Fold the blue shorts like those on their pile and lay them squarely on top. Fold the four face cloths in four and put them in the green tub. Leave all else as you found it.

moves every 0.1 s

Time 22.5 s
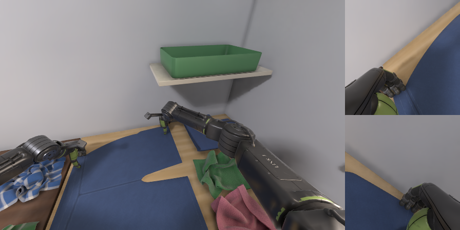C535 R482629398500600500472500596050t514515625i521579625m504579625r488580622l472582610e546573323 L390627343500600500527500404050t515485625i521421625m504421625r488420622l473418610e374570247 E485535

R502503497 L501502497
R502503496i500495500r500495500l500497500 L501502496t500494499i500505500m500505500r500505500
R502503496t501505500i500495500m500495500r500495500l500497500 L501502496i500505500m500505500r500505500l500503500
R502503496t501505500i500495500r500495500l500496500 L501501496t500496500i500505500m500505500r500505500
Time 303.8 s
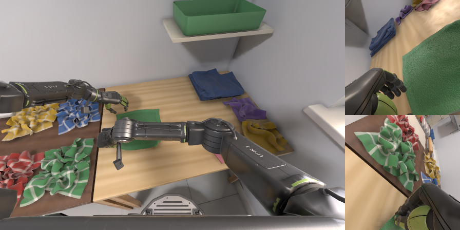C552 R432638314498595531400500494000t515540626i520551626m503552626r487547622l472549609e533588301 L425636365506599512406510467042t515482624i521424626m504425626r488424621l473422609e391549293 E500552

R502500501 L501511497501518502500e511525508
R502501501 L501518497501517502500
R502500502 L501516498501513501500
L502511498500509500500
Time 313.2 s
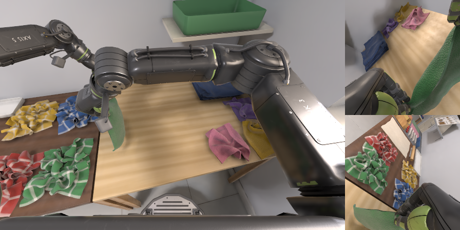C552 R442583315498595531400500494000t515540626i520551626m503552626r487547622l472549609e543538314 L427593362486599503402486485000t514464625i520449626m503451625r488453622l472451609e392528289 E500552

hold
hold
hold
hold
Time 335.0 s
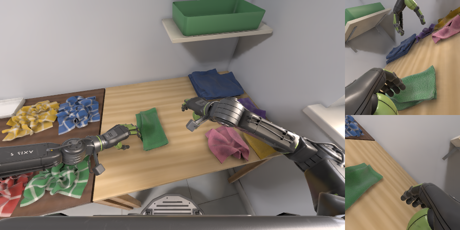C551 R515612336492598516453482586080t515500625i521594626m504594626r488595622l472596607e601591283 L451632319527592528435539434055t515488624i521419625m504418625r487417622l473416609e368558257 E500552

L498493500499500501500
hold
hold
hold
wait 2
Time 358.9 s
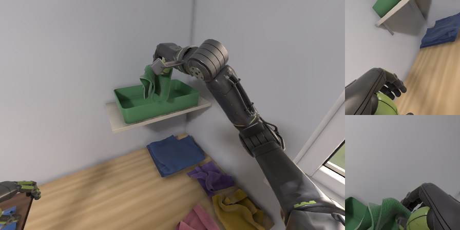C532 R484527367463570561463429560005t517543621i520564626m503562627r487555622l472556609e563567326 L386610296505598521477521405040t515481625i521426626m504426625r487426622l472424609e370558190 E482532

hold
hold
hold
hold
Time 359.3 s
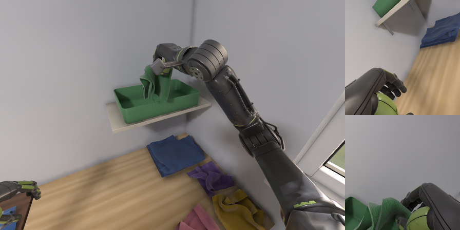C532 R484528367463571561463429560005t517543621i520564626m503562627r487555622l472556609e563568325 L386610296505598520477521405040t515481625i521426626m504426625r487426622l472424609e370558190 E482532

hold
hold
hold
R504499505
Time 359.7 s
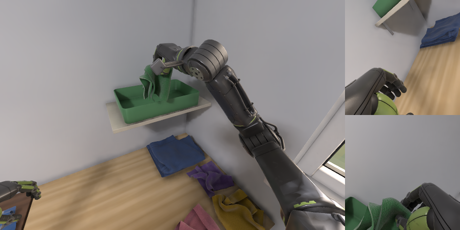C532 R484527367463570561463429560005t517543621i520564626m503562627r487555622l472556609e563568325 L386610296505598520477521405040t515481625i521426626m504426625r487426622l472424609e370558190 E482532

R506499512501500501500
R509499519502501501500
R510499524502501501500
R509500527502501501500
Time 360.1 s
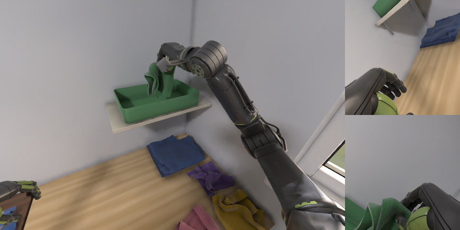C532 R487527377463569562464428559005t517543621i520564626m503562627r487555622l472556609e564569325 L386610296505598520477521405040t515481625i521426626m504426625r487426622l472424609e370558190 E482532

R508501527502501502500
R508501526502501502500 L501499499
R507500525503501501500
R506500524503501501500
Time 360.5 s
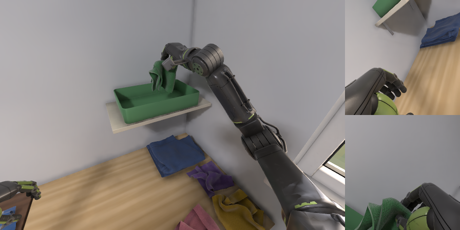C532 R489528389463567565466425557005t517543621i520564626m503562627r487555622l472556609e565570325 L386610296505598520477521405040t515481625i521426626m504426625r487426622l472424609e370558189 E482532

R505501523502501502500
R504501523502501502500
R502501523
R501502523503501501500
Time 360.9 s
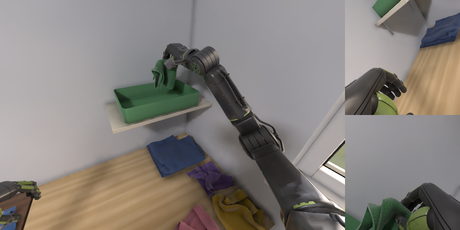C532 R489529400462565566468424556005t517543621i520564626m503562627r487555622l472556609e563570325 L386610296505598520477521405040t515481625i521426626m504426625r487426622l472424609e370558189 E482532

R500504522503501502500
R500508522
R500510522502500501500
R499513521503501501500
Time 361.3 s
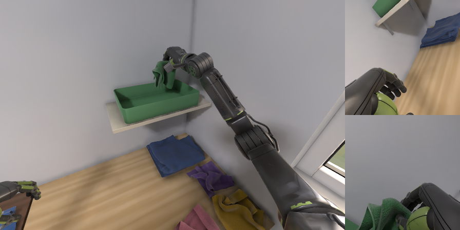C532 R488533410461562568469422554005t517544621i520564626m503562627r487555622l472556609e560570325 L386610296505598520477521405040t515481625i521426626m504426625r487426622l472424609e370558189 E482532

R499515521503501502500
R498516521503501502500
R497517520
R497514516502501501500
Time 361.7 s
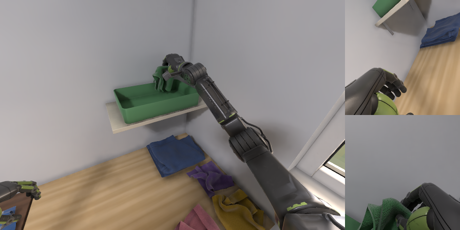C532 R486541419461560570471420552005t517544621i520564626m503562627r487555622l472556609e556572325 L386610296505598520477521405040t515481625i521426626m504426625r487426622l472424609e370558189 E482532

R499509511
R500504505
hold
hold
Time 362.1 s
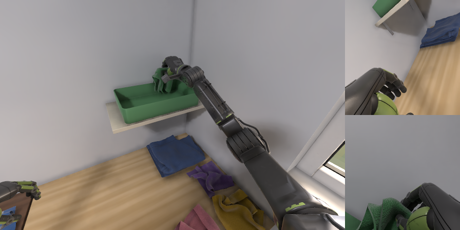C532 R485543421461559571472419552005t517544621i520564626m503562627r487555622l472556609e554573325 L386610296505598520477521405040t515481625i521426626m504426625r487426622l472424609e370558189 E482532

R502499499
R502499499
hold
hold
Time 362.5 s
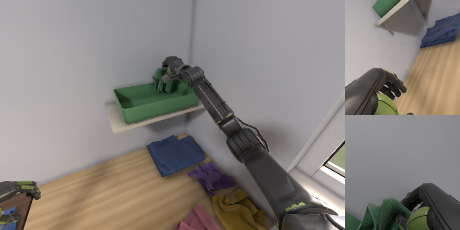C532 R485543421461559571472419552005t517544621i520564626m503562627r487555622l472556609e554573325 L386610296505598520477521405040t515481625i521426626m504426625r487426622l472424609e370558189 E482532

hold
hold
R503498499
hold
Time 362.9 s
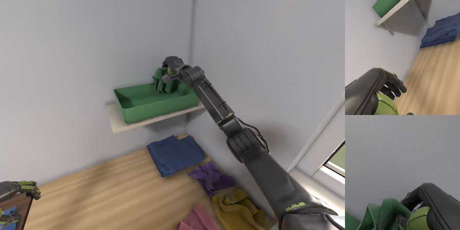C532 R486543422461559571472419552005t517544621i520564626m503562627r487555622l472556609e554573325 L386610296505598520477521405040t515481625i521426626m504426625r487426622l472424609e370558189 E482532

hold
hold
hold
hold
hold
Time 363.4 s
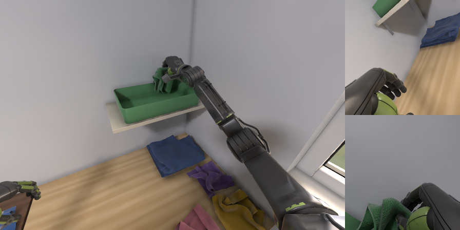C532 R486543422461559571472419552005t517544621i520564626m503562627r487555622l472556609e554573325 L386610296505598520477521405040t515481625i521426626m504426625r487426622l472424609e370558189 E482532

hold
hold
hold
R502502498
R502506497
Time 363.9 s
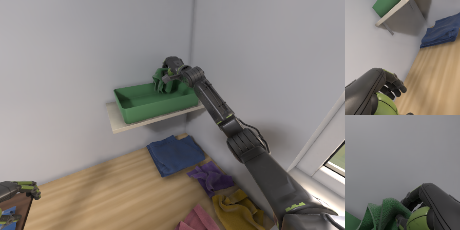C532 R486544421461559571472419552005t517544621i520564626m503562627r487555622l472556609e555573325 L386610296505598520477521405040t515481625i521426626m504426625r487426622l472424609e370558189 E482532

R504509496
R505510494
R505508492500500500500
R505507491498500499500
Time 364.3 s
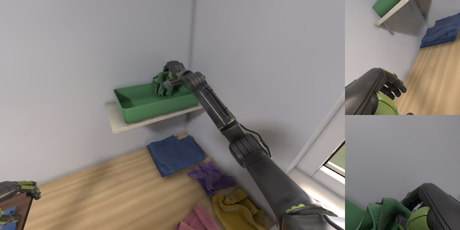C532 R487548419462559571471419552005t517544621i520564626m503562627r487555622l472556609e557578324 L386610296505598520477521405040t515481625i521426626m504426625r487426622l472424609e370558189 E482532

R506505489497500499500
R507504488497500499500e512501498
R508504488497500498500e512499499
R507504488496500498500e509499499
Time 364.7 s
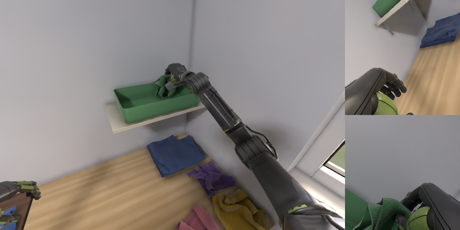C532 R490550414463564568469423556005t517543621i520564626m503562627r487555622l472556609e562578323 L386610296505598520477521405040t515481625i521426626m504426625r487426622l472424609e370558189 E482532

R506505490494499498500e506499499
R506506491494500497500
R506507491494500496500
R505508491494500496500
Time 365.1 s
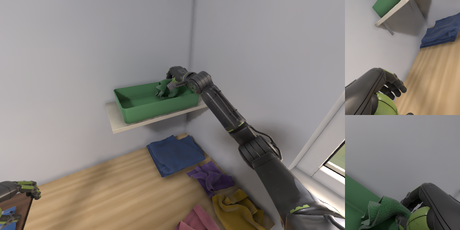C532 R492554410467572561465430563005t517543621i520564626m503562627r487555622l472556609e564578322 L386610296505598520477521405040t515481625i521426626m504426625r487426622l472424609e370558189 E482532

R504505493495500498500
R504504495496500499500
R503502498498500499500
hold
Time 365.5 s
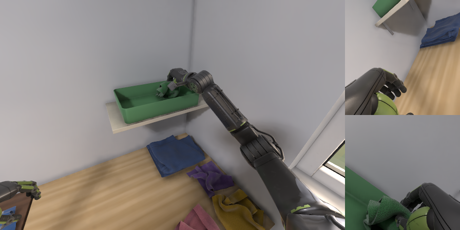C532 R493556409468575558464434566005t517543621i520564626m503562627r487555622l472556609e565578322 L386610296505598520477521405040t515481625i521426626m504426625r487426622l472424609e370558189 E482532

R501499499
hold
R501498499
R501492499
R500484499499500500500
R498476499
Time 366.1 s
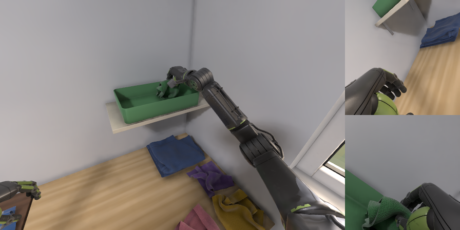C532 R493553408468576557464435566005t517543621i520564626m503562627r487555622l472556609e564576323 L386610296505598520477521405040t515481625i521426626m504426625r487426622l472424609e370558189 E482532

R496471498499500499500
R495471495498500499500
R495473493497500499500
R495475488496500498500
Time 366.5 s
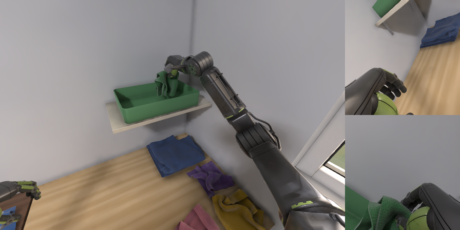C532 R490542407470578555463437568005t517543621i520563626m503562627r487555622l472556609e560567326 L386610296505598520477521405040t515481625i521426626m504426625r487426622l472424609e370558189 E482532

R494476482494500497500
R495478476493500496500
R496480472493500496500
R496484470493500497500i500480493
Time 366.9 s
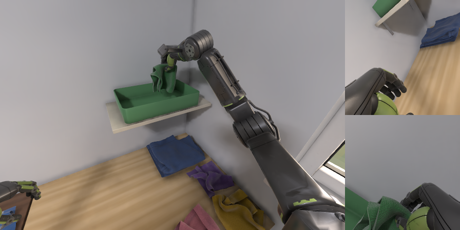C532 R488533397474584547459446574005t517542622i520563626m503562626r487555622l472556609e556558327 L386610296505598520477521405040t515481625i521426626m504426625r487426622l472424609e370558189 E482532

R496489470493500497500
R496494470494500496500
R496498470494500497500
R496499469494500497500t501522490e498492500
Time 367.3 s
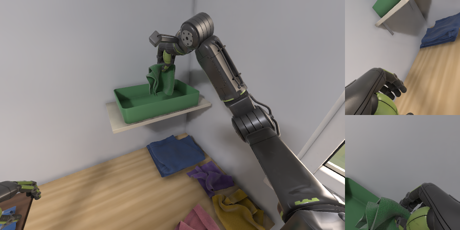C532 R486530384479590539457456579005t517541622i522562626m504561626r487555622l472556609e554554327 L386610296505598520477521405040t515481625i521426626m504426625r487426622l472424609e370558189 E482532

R497500468494500497500r501498499
R498500467494500497500
R497501467494499497500l500499500
R497501468495499498500i498481493
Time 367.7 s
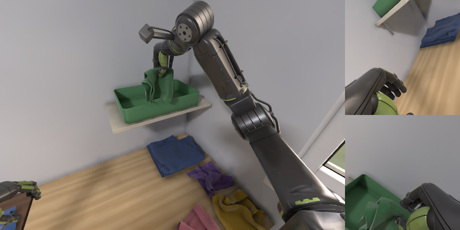C532 R484531370483593531455464582005t518541622i522562626m504561626r488554622l472555609e553552327 L386610296505598520477521405040t515481625i521426626m504426625r487426622l472424609e370558190 E482532

R497502470495500498500
R497502474494500497500e498489499
R497503478494500497500e501487499
R498508482493500497500i500481493e503489499
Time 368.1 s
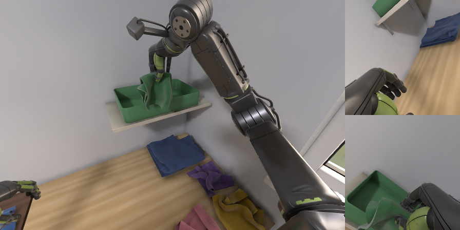C532 R483532358487596524454473584005t517541622i520562626m504560626r488554622l472555609e553548327 L386609296505598520477521405040t515481625i521426626m504426625r487426622l472424609e370558190 E482532

R497514484493500496500e505492499
R498524487492500496500e508496499
R498528489492500497500e511499499
R499525492494500497500i499481493m501490496e512496498
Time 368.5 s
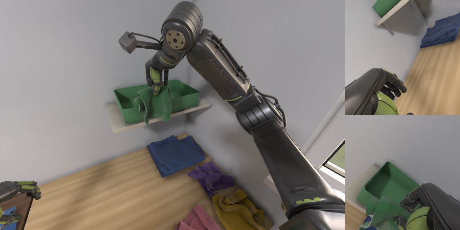C532 R481542352493599513453485587005t517540623i521561626m504560626r488554622l472555609e556547327 L386610296505598520477521405040t515481625i521426626m504426625r487426622l472424609e370558190 E482532

R500518495496500498500t501524489e510495498
R500509497
hold
Rm501490496r500498500
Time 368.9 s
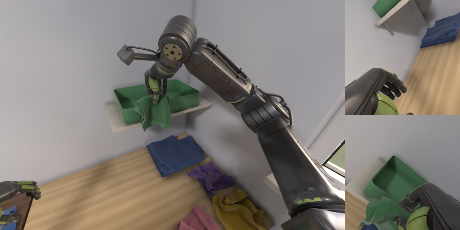C532 R481548351495599510453489587005t517540623i520561626m504559626r488554622l472555609e559545326 L386610296505598520477521405040t515481625i521426626m504426625r487426622l472424609e370558190 E482532

hold
hold
Rl500499500
hold
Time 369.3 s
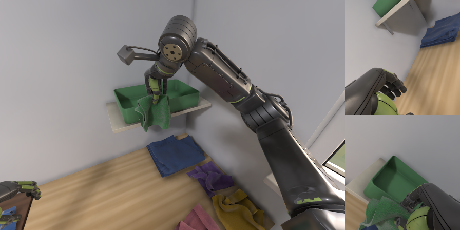C532 R481548351495599510452489587005t517540623i520560626m504559626r488553622l472554609e559545326 L386610296505598520477521405040t515481625i521426626m504426625r487426622l472424609e370558190 E482532

hold
hold
R502499499
Rt502525488
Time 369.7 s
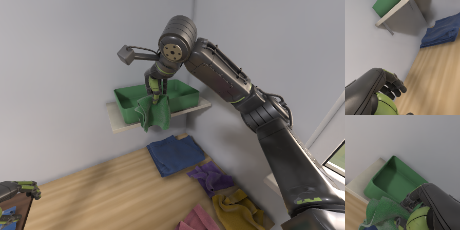C532 R481548351495599510452489587005t517539623i520560626m504559626r488553622l472554609e559545326 L386610296505598520477521405040t515481625i521426626m504426625r487426622l472424609e370558190 E482532

R502499499499500500500
hold
hold
hold
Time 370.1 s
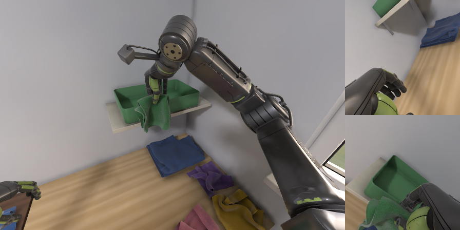C532 R481548351495599509452490587005t517539623i520560626m504559626r488553622l472554609e559545326 L386610296505598520477521405040t515481625i521426626m504426625r487426622l472424609e370558190 E482532

hold
hold
hold
hold
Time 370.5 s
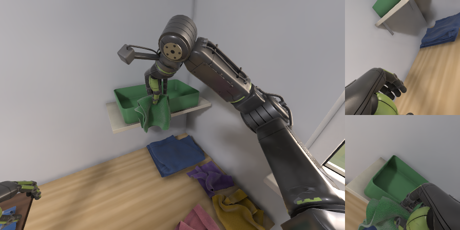C532 R481548351495599509452490587005t517539623i520560626m504559626r488553622l472554609e559545326 L386610296505598520477521405040t515481625i521426626m504426625r487426622l472424609e370558190 E482532

hold
hold
hold
hold
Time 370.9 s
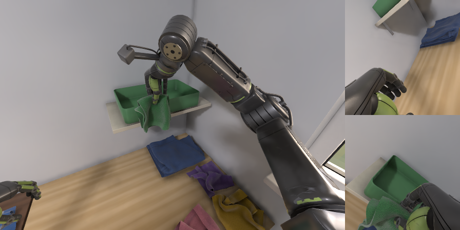C532 R481548351495599509452490587005t517539623i520560626m504559626r488553622l472554609e559545326 L386610296505598520477521405040t515481625i521426626m504426625r487426622l472424609e370558190 E482532

hold
hold
hold
hold
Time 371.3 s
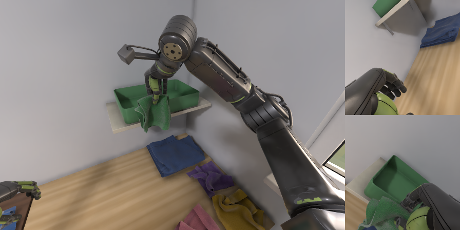C532 R481548351495599509452490587005t517539623i520560626m504559626r488553622l472554609e559545326 L386610296505598520477521405040t515481625i521426626m504426625r487426622l472424609e370558190 E482532

hold
hold
hold
hold
R500499503
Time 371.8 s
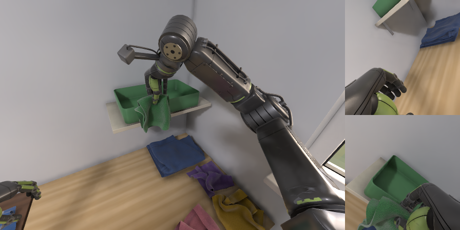C532 R481548351495599509452490587005t517539623i520560626m504559626r488553622l472554609e559545326 L386610296505598520477521405040t515481625i521426626m504426625r487426622l472424609e370558190 E482532

R497500507499500499500
R495500511
R493500515499500499500
R493500517498500499500
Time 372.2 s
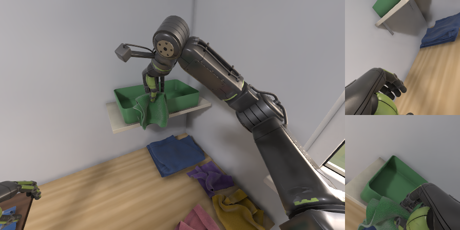C532 R478548356497600507452493587005t517539623i520560626m505559626r488553622l472554609e556545326 L386610296505598520477521405040t515481625i521426626m504426625r487426622l472424609e370558190 E482532

R493500517498500499500
R493500516498500499500
R493500516i500481493
R493500516499500500500
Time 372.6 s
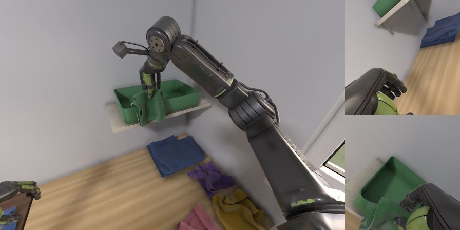C532 R474549364498600504452496588005t518539623i522560626m505559626r488553622l472554609e550543326 L386610296505598520477521405040t515481625i521426626m504426625r487426622l472424609e370558190 E482532

R493500516499500500500t501526488
R492501516499500500500m500490496
R493502516499500499500
R493502516
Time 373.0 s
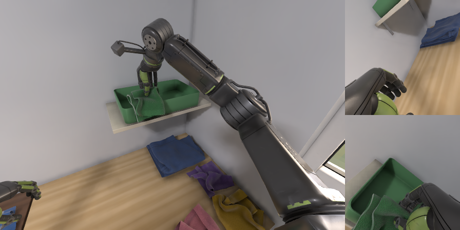C532 R470550371500600501452499588005t518539623i523560626m504559626r488553622l472554609e544542326 L386610296505598520477521405040t515481625i521426626m504426625r487426622l472424609e370558190 E482532

R493503515500500500500
R493504515
R494506515500500500500
R494506515
